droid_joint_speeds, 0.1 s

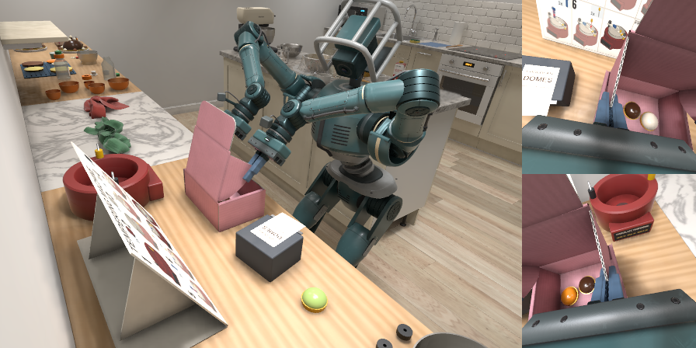R joints 140 19 -127 112 -101 57 99, 522 -75 1022, 72 -3 -70, -5 -100 -2, 3. L joints 138 28 -126 116 -106 59 95, 520 110 1021, 72 2 -69, 4 -100 2, 3. Torso joints 298. Base. Camera 950 776 1476, -51 -71 -49, -83 56 4

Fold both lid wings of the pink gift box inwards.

[-0.26, -0.07, -0.09, 0.53, -1.38, 0.47, 1.18, 0.97, -0.38, 0.06, 0.00, 0.54, -1.42, 0.55, 1.07, 0.97, 0.003, 0.000, 0.000, 0.00]
